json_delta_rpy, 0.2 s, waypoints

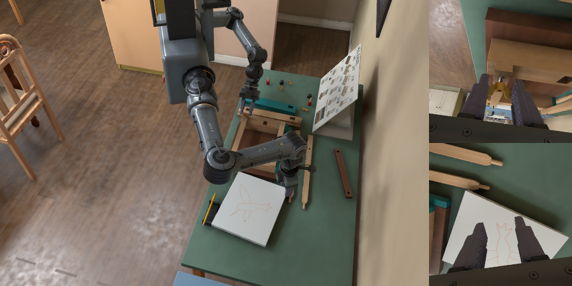R 334 -501 172, 5 3 -100, 2 -100 -3, 42. L 281 11 112, -29 -56 -78, 88 -47 0, 34. Base. Camera -65 -1324 1464, 9 65 -75, 99 -16 -2

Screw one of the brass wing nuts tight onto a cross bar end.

{"right": {"position": {"x": -0.1, "y": 0.1, "z": -0.3}}, "left": {"position": {"x": 0.0, "y": 0.0, "z": -6.0}, "rotation": {"roll": 0.2, "pitch": 0.0, "yaw": -0.1}, "grip": 0.00}}
